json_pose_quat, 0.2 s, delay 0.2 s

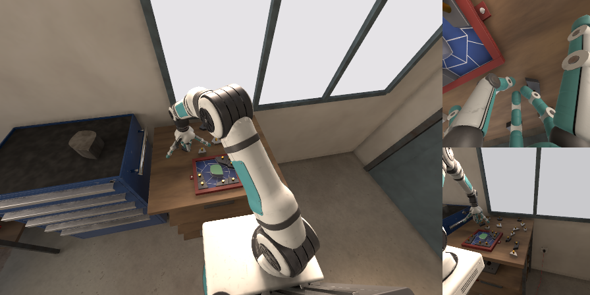R 604 271 83, -1 0 -100, 98 19 -1, 16, tips 0 -16 146, 113 -37 129, 10 13 146, -9 13 147, -113 -37 129. Base. Camera 17 177 804, 61 -10 -79, -16 -99 0
{"arm": {"position": [0.604, 0.271, 0.083], "rotation": [0.004, -0.635, -0.773, 0.001], "gripper": 0.016, "thumb": [0.000, -0.016, 0.146], "index": [0.113, -0.037, 0.129], "middle": [0.010, 0.013, 0.146], "ring": [-0.009, 0.013, 0.147], "little": [-0.113, -0.037, 0.129]}, "base": [0.000, 0.000, 0.000]}

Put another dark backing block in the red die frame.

{"arm": {"position": [0.672, 0.292, 0.078], "rotation": [-0.001, -0.552, -0.834, 0.002], "index": [0.113, -0.036, 0.129], "ring": [-0.009, 0.012, 0.147], "little": [-0.113, -0.037, 0.130]}}
